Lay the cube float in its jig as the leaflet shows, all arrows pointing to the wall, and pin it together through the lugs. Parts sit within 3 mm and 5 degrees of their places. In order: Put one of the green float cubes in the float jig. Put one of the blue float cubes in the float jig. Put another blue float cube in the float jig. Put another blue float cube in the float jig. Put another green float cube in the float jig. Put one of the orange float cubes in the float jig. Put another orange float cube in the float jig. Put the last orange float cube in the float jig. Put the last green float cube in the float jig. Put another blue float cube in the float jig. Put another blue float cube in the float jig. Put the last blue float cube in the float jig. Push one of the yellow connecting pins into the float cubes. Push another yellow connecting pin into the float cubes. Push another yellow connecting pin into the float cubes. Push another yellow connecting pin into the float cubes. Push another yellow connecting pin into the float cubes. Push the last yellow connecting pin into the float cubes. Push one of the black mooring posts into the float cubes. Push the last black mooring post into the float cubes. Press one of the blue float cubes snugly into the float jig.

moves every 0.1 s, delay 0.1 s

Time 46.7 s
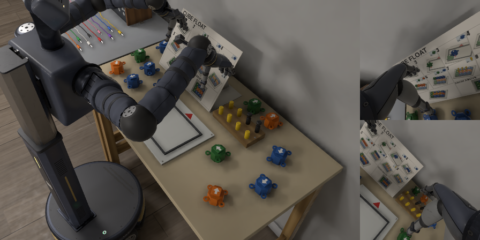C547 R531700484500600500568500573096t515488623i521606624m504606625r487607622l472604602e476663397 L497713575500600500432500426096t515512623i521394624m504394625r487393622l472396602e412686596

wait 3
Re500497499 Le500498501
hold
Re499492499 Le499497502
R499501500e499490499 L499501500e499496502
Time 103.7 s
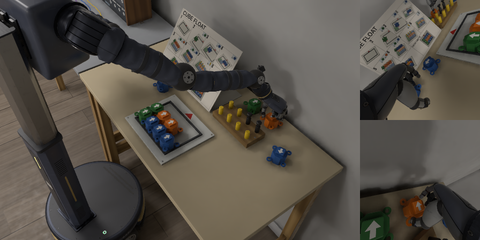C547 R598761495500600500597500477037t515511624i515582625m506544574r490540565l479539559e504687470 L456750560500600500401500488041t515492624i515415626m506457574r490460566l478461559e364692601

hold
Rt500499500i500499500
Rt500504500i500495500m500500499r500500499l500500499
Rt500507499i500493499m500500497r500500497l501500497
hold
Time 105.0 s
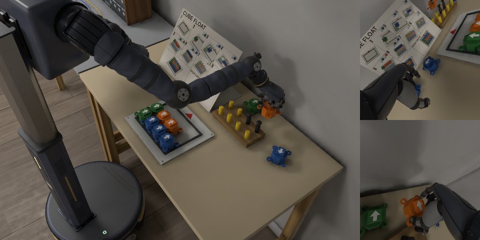C547 R590742493501600500597499478033t515513624i515579625m506544566r491540559l479540553e500692454 L456750560500600500401500488041t515492624i515415626m506457574r490460566l478461559e364692601

R444489486500499501500e476509451
R443497485m500501499r499501499l500501499e474505454
R443501485500499501500
R443501486500499501500
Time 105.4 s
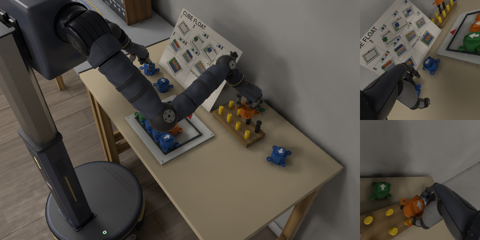C547 R566738486501600500598499479033t515513624i515579625m506544564r490541558l478541552e489696433 L456750560500600500401500488041t515492624i515415626m506457574r490460566l478461559e364692601

R443501486500499501500r500501499
R443500485500499501500
R443501485500499501500
R443501485500499501500e467496471
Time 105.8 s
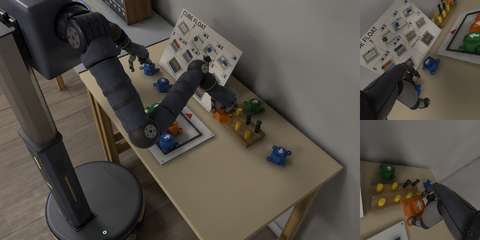C547 R541738480501600500598499481034t515513624i515579625m506545564r490542557l478541552e475697417 L456750560500600500401500488041t515492624i515415626m506457574r490460566l478461559e364692601

R443502485e465494473
R444505485500499501500e462494476
R449511487e463495480
R457515489e466495484
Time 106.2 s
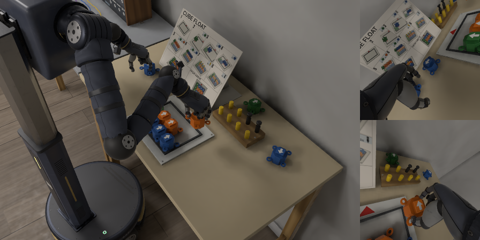C547 R516739473501600500598499482034t515513624i515579625m506545564r490542557l478541552e459695405 L456750560500600500401500488041t515492624i515415626m506457574r490460566l478461559e364692601

R471514493
R485510496
R494505499
hold
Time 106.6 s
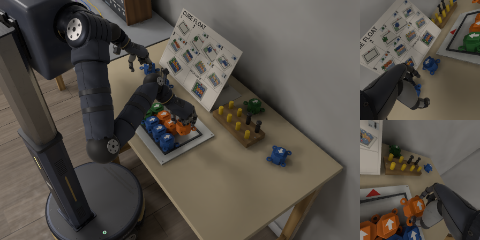C547 R505744471500600500598500482034t515513624i515579625m506545564r490542557l478541552e448694401 L456750560500600500401500488041t515492624i515415626m506457574r490460566l478461559e364692601

hold
hold
hold
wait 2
R501510498
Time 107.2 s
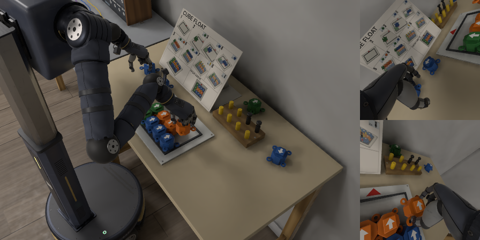C547 R505744471500600500598500482034t515513624i515579625m506545564r490542557l478541552e448694401 L456750560500600500401500488041t515492624i515415626m506457574r490460566l478461559e364692601

R501520497501499499500
R500525498
R498524499e495504502
R493515501e495503502
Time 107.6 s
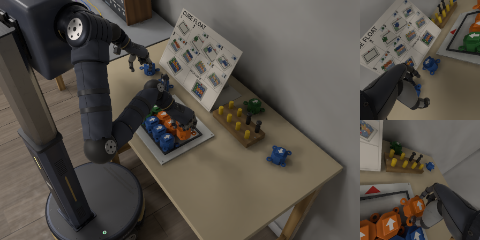C547 R506752470501600501599499483034t515513624i515579625m506545564r490542557l478541552e445695401 L456750560500600500401500488041t515492624i515415626m506457574r490460566l478461559e364692601

R488507502e492502501
R488503503e493501501
R491501502
R496503501
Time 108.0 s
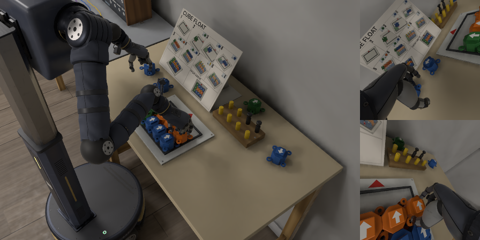C547 R502756471501600501599499483034t515513624i515579625m506545564r490542557l478541552e442696402 L456750560500600500401500488041t515492624i515415626m506457574r490460566l478461559e364692601

R499505500
R501506500
R501506499
hold
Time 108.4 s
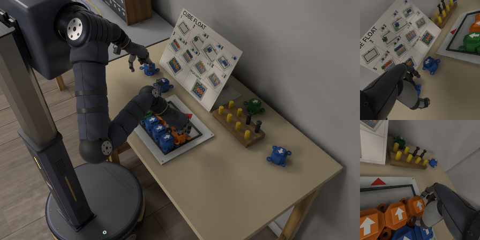C547 R501758471501600501599499483034t515513624i515579625m506545564r490542557l478541552e441696402 L456750560500600500401500488041t515492624i515415626m506457574r490460566l478461559e364692601

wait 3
Rt500506500i500494500
R499499500t500502500i500498500
Rt500499500i500501500
R500498500t500498500i500502500
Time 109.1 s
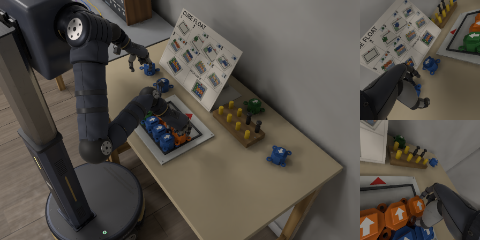C547 R501759471501600501599499483034t515513624i515579626m506545564r490542557l478541552e441696402 L456750560500600500401500488041t515492624i515415626m506457574r490460566l478461559e364692601

R500494500t500497500i500503500
R500490500499500501500t500496500i500504500
R501485501t500497500i500504500m500500502r500499501l500499501
R503482502499499500500m500499505r500500503l501498503
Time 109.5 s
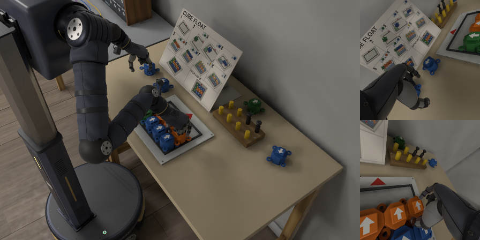C547 R501757471501600501599500483038t515510624i515581625m506545564r490542557l478541552e442696402 L456750560500600500401500488041t515492624i515415626m506457574r490460566l478461559e364692601

R510487505500495500500m500498507r500499504
R520494511500491500500m500499507l501499505e526495500
R533498518500484500500m500500505r500499506
R544500524500479500500m500501503l500500504
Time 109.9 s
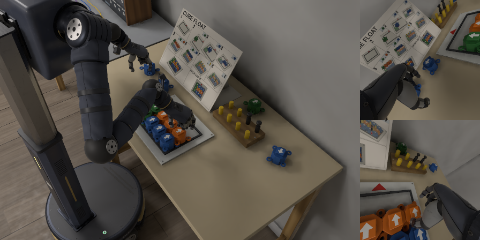C547 R505751473500600500599500490041t515508624i515585625m506543570r490541560l479539555e448695401 L456750560500600500401500488041t515492624i515415626m506457574r490460566l478461559e364692601

R550500527500476500500m500500502l500500502
R551500529500475500500r500500502l500500502
R551499529501475500500m500500501e553481514
R551499529501475500500e550480518
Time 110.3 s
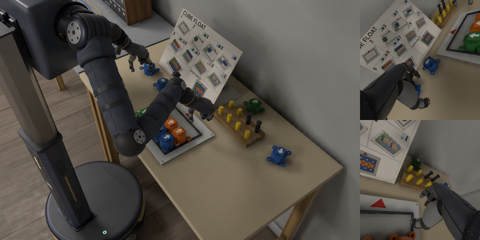C547 R526751485500600499597500525041t515508624i515585625m506543574r490541565l479539559e469690405 L456750560500600500401500488041t515492624i515415626m506457574r490460566l478461559e364692601

R551499528501474500500e545483523
R552499528501474500500e539487528
R551500527501475500500
R550499527501476500500
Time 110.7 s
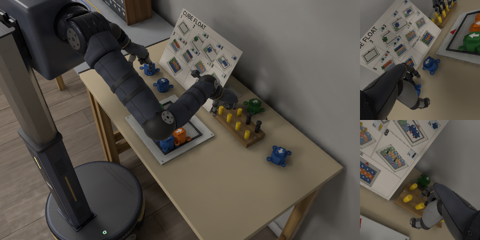C547 R548751497499600499580501560041t515508624i515585625m506544574r490540566l479539560e490683416 L456750560500600500401500488041t515492624i515415626m506457574r490460566l478461559e364692601

R548500526501477499500
R546500526501478499500
R539501523500481499500
R531502519500484499500
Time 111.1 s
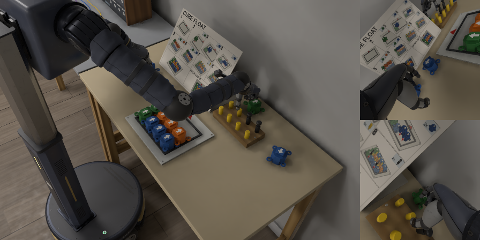C547 R570751508499600499555501583041t515508624i515585625m506544574r490540566l479539560e501684436 L456750560500600500401500488041t515492624i515415626m506457574r490460566l478461559e364692601

R526503515500487499500
R520503512501490499500
R512503508500493499500
R505503503
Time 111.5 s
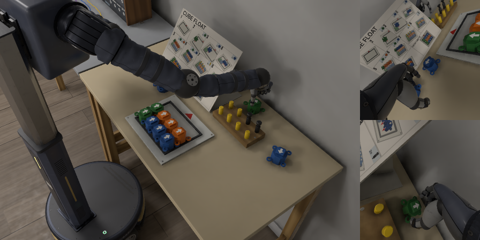C547 R582752515499600500537500593041t515508624i515585625m506544574r490540566l479539560e507682460 L456750560500600500401500488041t515492624i515415626m506457574r490460566l478461559e364692601

R502501500500499500500
hold
R500500500
hold
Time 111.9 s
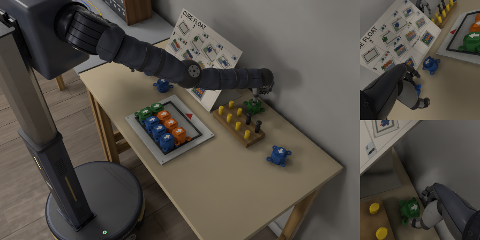C547 R583753516499600500534500594041t515508624i515585625m506544574r490540566l479539560e508680466 L456750560500600500401500488041t515492624i515415626m506457574r490460566l478461559e364692601

R500499500 L500499500
Re500505492 Le501503502
Re501510488 Le501507503
Re501514486 Le501510504
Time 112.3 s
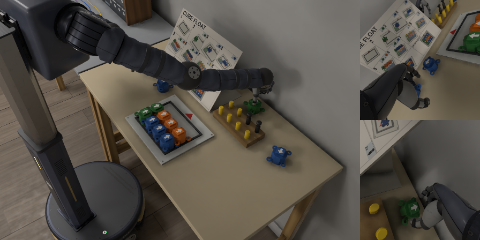C547 R583753517500600500534500594041t515508624i515585625m506544574r490540566l479539560e508681465 L456750560500600500401500488041t515492624i515415626m506457574r490460566l478461559e364692601

Re501514487 Le502510505
Re501514488 Le502510505
Re501513490 Le502510504
Re501511492 L499500500e502509504
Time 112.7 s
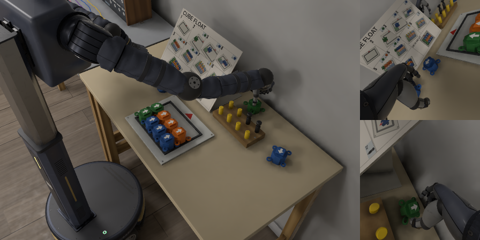C547 R583753516500600500534500594041t515508624i515585625m506544574r490540566l479539560e509687459 L456750560500600500401500488041t515492624i515415626m506457574r490460566l478461559e365697603

R500500500 L500500500e502506503
Le501503501
hold
hold
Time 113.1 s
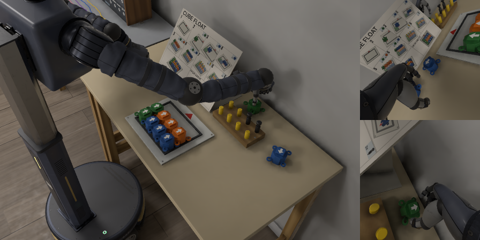C547 R583753516500600500534500594041t515508624i515585625m506544574r490540566l479539560e509690457 L456750560500600500401500488041t515492624i515415626m506457574r490460566l478461559e366700604

hold
R499505500
R499511501499500499500
R499516501
R500517501500500500500t500501500
